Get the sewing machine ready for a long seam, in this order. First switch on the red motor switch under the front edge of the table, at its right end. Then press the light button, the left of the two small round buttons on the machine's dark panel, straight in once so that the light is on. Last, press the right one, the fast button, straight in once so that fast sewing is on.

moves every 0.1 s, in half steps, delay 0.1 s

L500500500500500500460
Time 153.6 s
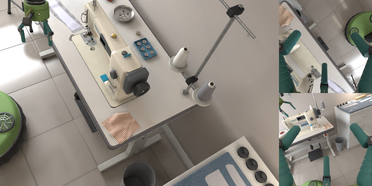C559 R352712326597507522524467408102e260757347 L442723425505590457406490468102e401683506

L507510493497500504460
L515528484495498507460
L529552471489494514460
L544572459484492520460
L556590449481490525460
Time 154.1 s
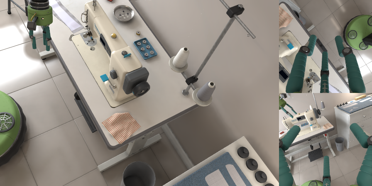C559 R352712326597507522523467408102e260757347 L446729421500588452408481466021e405684504

L563604440479488527479
L566616434477486528500
L565622430477484527500
L563624430478480523500
L559624431480476521500
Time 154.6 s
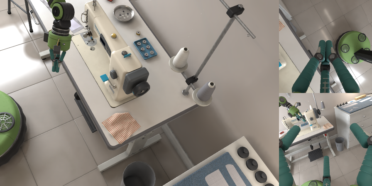C559 R352712326597507522523467408102e260757347 L459752407488578439417458463002e420690492

L558626433485472518500
L560628433491470515500
L564628434496466510500
L564628432501462508500
L561628429505456505500
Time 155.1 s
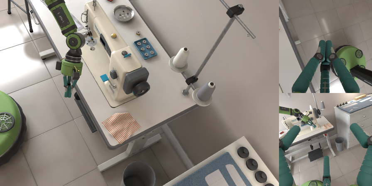C559 R352712326597507522523467408102e260757347 L471778393493572431432446451002e433697473

L555630428508452501500
L549630427511448496500
L542632430512444490500
L537626439511442486500
L531616451512440480500
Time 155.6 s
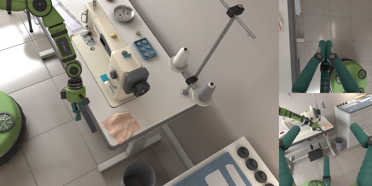C559 R352712326597507522523467408102e260757347 L481804379518576438452452427002e438711451

L527598464512440476500e486570416
L523582473513442472500e479566421
L520568489513444470500e474564425
L518558499513444470500e469562424
L517548507513446470500e464558425
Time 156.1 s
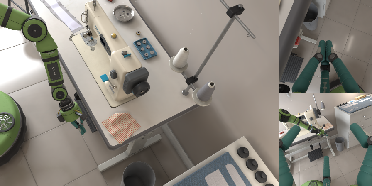C559 R352712326597507522523467408102e260757347 L487822374554574459478466409002e434724435

L514540511515448472500e458558426
L512534514516454476500
L508526514514458480500
L506520513513466484500
L502514511508474487500
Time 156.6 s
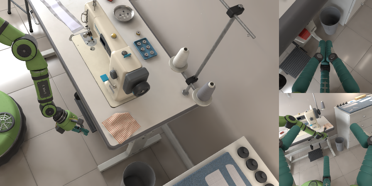C559 R352712326597507522524467408102e260757347 L489828376574566486503477403002e425735421

L501508508506482491500
hold
hold
hold
hold
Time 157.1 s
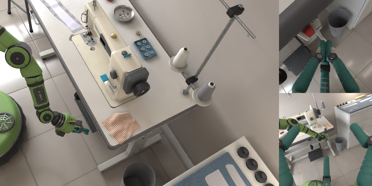C559 R352712326597507522524467408102e260757347 L489829377577563494510479403002e422738417

L510502510
L521504518502500500500
L530504524
L532502524
L527500519
L522498514
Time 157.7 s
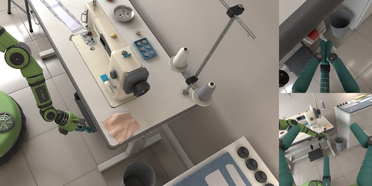C559 R352712326597507523524467408102e260757347 L494830381577563494510480403002e421740418

L518498511
L515500509
L513500508
hold
L492500499501500504500
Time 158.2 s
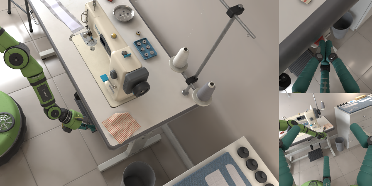C559 R351712326597507523523467408102e260757347 L497829383577563494510480403002e420741417

L468494486501502506500
L448474483503502509500
L433454486503502509500
L437428503503500507500e565418556
L445404525505498507500
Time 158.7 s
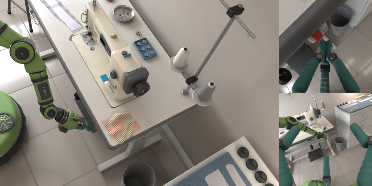C559 R352712326597507523524467408102e260757347 L489825381574566494509481402002e429731425

L463388550
L480382572505496505500
L497386589506496503500
L511390599506496501500
L520398605506496499500
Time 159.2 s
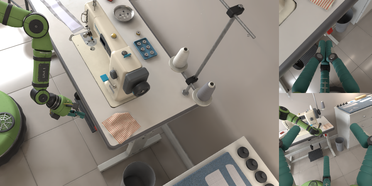C559 R352712326597507523524467408102e260757347 L483803393572569498512484402002e439712445

L526402608506496499500
L528404610507494497500
L527404614505494497500
L525406614505494497500
L525406614505494495500
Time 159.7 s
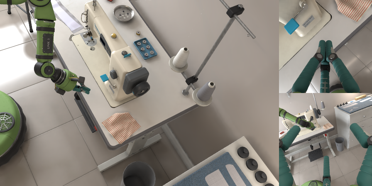C559 R352712326597507523524467408102e260757347 L489781417573568503515488402002e435700470

L524408608505494495500
L523414603505494495500
L523422591505494495500
L523430581503496494500e450480566
L521444565503496494500e459488550
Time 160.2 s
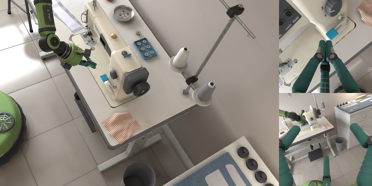C559 R352712326597507523524467408102e260757347 L493765436575566508518491402002e424692488

L518456550e467492537
L513472533e480492521
hold
hold
L502498502
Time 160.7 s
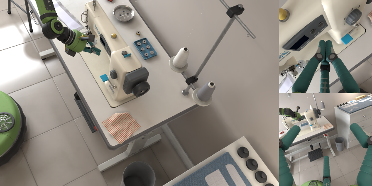C559 R352712326597507523524467408102e260757348 L496758444576564509519491402002e420690493

hold
hold
L507502505
L517504509
L522504512
L524504512
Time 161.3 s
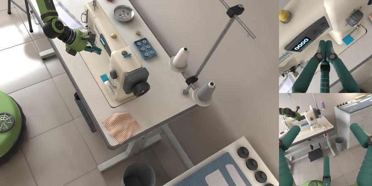C559 R352712326597507523524467408102e260757348 L498758446576564510519491402002e420690492

L520502512
L517500509
L511500506
L507500505
L506500503
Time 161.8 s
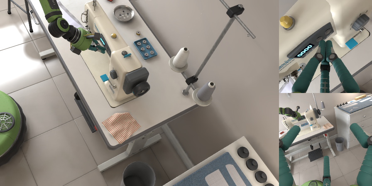C559 R352712326597507523524467408102e260757348 L501758448576564509519491402002e420690492

L506500503
L506500503
L506500503
L506500503
L508500503
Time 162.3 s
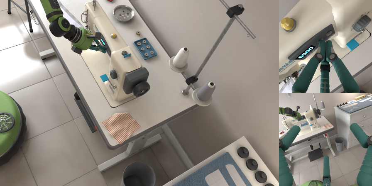C559 R352712326597507523524467408102e260757348 L502758448576564509519491402002e421690492

L509500506500498498500
L507500505
L500500500
L491500492
L491500480
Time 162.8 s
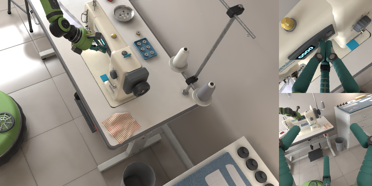C559 R352712326597507523524467408102e260757348 L502758448577563510520491402002e421690492

L493500468
L504500464
L514500468
L514502478
hold
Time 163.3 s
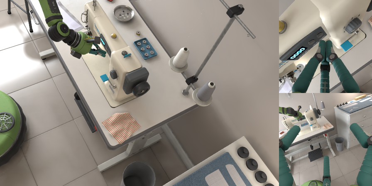C559 R352712326597507522524467408102e260757348 L503759442577563510520491402002e424691488

L503500496
hold
hold
hold
L506500503500502500500
L511498508
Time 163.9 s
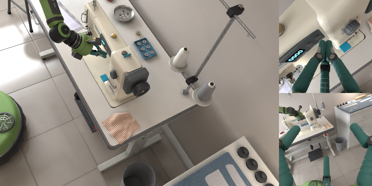C559 R352712326597507522524467408102e260757348 L503759441577563510520491402002e424691488

L513498508
L511500506
L508500503
L506500503
hold
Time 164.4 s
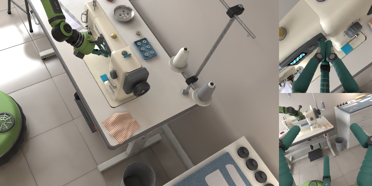C559 R352712326597507523524467408102e260757348 L505758442577563509519491402002e424691488

L505500505
L505500505
L507500505
L509500506
hold
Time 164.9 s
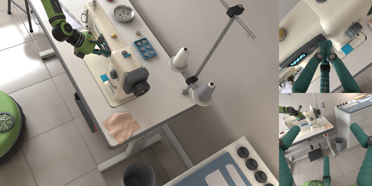C559 R351712326597507523523467408102e260757348 L505758443577564509519491402002e424691488

L500500500
L487500494
L472502487500500500500
L453502478500502502500e495504507
L429500474e490500510
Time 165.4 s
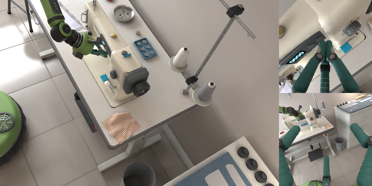C559 R352712326597507523524467408102e260757348 L501759441577564509519491402002e424691488

L413498473501502504500e487500514
L430498480
hold
L487500496
hold
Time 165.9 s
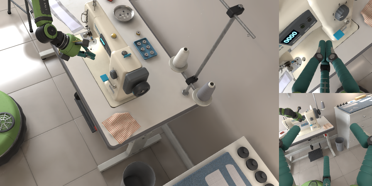C559 R352712326597507523524467408102e260757347 L490758437576565509518492402002e422691490

hold
hold
L485500495500502500540
L469500491500502500540
L445500490500502500540
L426500495502502500540
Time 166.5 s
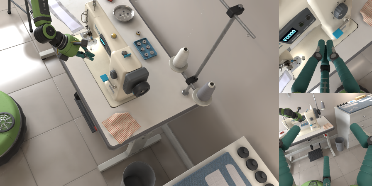C559 R352712326597507523524467408102e260757347 L486758436576565508517492402038e422691491

L419500496502502500540
L425500497502504500540
L441500498500502500540
L455500500500502502540e490500508
L474500500500500502540e492506509
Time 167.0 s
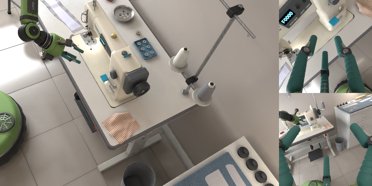C559 R352712326597507523524467408102e260757347 L473758436576565507515493401055e419689493

L486500500500500502537e495504505
hold
hold
hold
hold
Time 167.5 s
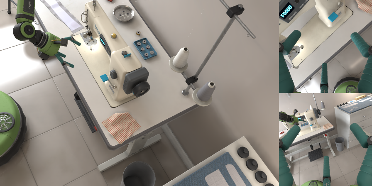C559 R352712326597507523524467408102e260757347 L470758436575566507515493401102e419690494

hold
hold
hold
hold
hold
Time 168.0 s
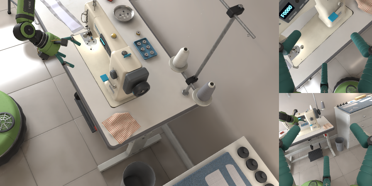C559 R352712326597507523524467408102e260757347 L470758436575566507515493401102e419690494

hold
hold
hold
hold
hold
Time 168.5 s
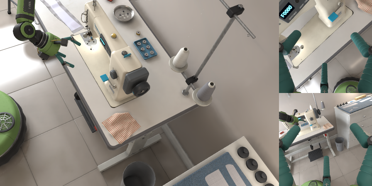C559 R352712326597507523524467408102e260757347 L470758436575566507515493401102e419690494

done
